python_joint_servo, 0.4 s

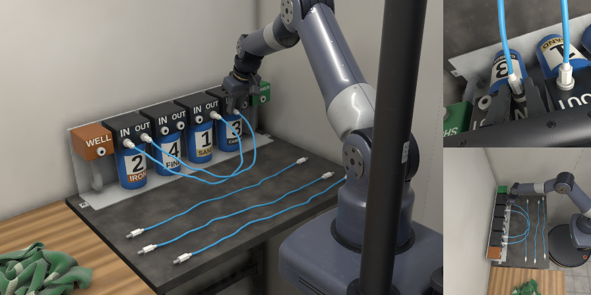R joints 17 57 55 9 46 -21, 709 -174 973, 38 0 -92, 1 100 0, 22. Torso joints 554. Base. Camera -456 759 1557, 72 -54 -43, -62 -79 -4
arm.servo_j([0.299, 0.989, 0.968, 0.151, 0.810, -0.373])
arm.gripper.move(0.022)
torso.move(0.554)
base.move(0.000, 0.000, 0.000)

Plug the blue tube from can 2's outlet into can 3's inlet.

arm.servo_j([0.316, 0.921, 1.110, 0.197, 0.714, -0.429])
